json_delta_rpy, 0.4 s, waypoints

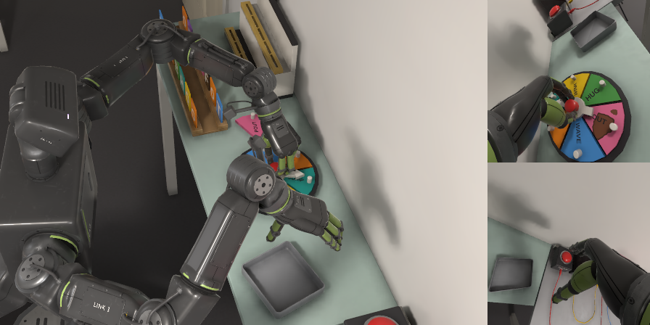R 533 -217 323, 0 0 -100, 100 0 0, 96, tips 15 -12 123, 21 106 124, 4 106 125, -13 107 122, -28 104 102. L 536 179 56, -2 1 -100, -54 84 2, 22, tips 15 -28 124, 24 -65 125, 6 -65 125, -10 -41 58, -21 -40 53. Camera 341 -1017 1478, 6 65 -76, 100 -7 2

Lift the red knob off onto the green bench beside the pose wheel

{"right": {"position": {"x": 0.2, "y": -0.1, "z": -0.4}, "rotation": {"roll": 0.0, "pitch": -0.1, "yaw": 0.0}}, "left": {"position": {"x": -0.5, "y": -0.3, "z": -0.3}, "rotation": {"roll": 0.1, "pitch": -0.6, "yaw": 38.1}, "grip": 0.07, "thumb": {"thumb_x": 2.2, "thumb_y": -22.2, "thumb_z": -7.1}, "index": {"index_x": -1.8, "index_y": 11.8, "index_z": -3.6}, "middle": {"middle_x": -0.5, "middle_y": 9.8, "middle_z": -3.9}, "ring": {"ring_x": 0.1, "ring_y": -1.3, "ring_z": -1.8}, "little": {"little_x": 0.1, "little_y": -0.8, "little_z": -1.3}}}
